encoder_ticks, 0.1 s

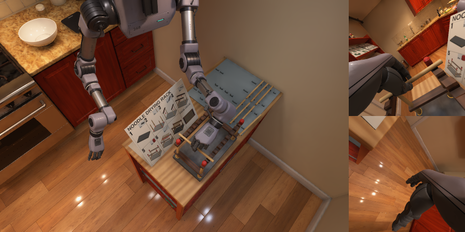R joints -17 23 97 -5 -69 0, 300 -495 46, -40 -46 -79, 91 -8 -41, 96, tips 15 -12 123, 26 105 124, 5 106 125, -16 106 122, -40 102 103. L joints 39 -17 65 37 -78 -63, 627 -48 234, 10 -32 -94, -30 89 -34, 6, tips 15 -37 124, 21 -58 126, 5 -59 125, -12 -43 56, -28 -40 50. Torso joints 692. Base. Camera 933 -335 1204, -44 25 -86, 48 88 0
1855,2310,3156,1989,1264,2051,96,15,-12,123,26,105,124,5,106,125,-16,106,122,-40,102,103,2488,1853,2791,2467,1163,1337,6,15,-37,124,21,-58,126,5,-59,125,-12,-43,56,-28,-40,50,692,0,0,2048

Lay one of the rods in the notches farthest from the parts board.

1855,2310,3156,1989,1264,2051,96,15,-12,123,26,105,124,5,106,125,-16,106,122,-40,102,103,2487,1856,2772,2473,1179,1323,0,19,-57,116,21,-44,121,5,-51,122,-12,-43,56,-28,-40,50,692,0,0,2048
